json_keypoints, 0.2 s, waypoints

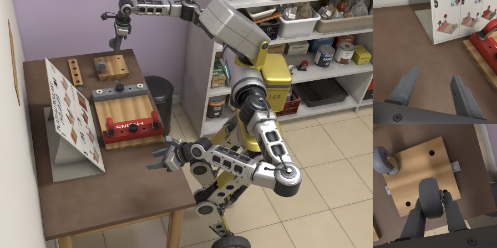R 546 -442 938, 21 3 -98, 13 -99 0, 26. L 403 305 969, 73 -30 -61, -37 -93 0, 50. Base. Camera 475 1341 2169, -12 -71 -70, -99 9 8
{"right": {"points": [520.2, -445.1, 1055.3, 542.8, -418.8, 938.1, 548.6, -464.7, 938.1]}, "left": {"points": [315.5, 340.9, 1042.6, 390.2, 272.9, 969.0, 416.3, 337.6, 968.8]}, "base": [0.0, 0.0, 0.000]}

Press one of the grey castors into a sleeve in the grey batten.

{"right": {"points": [527.7, -412.8, 1066.1, 553.7, -395.3, 948.9, 552.6, -431.6, 948.9]}, "base": [0.2, 0.0, 0.000]}
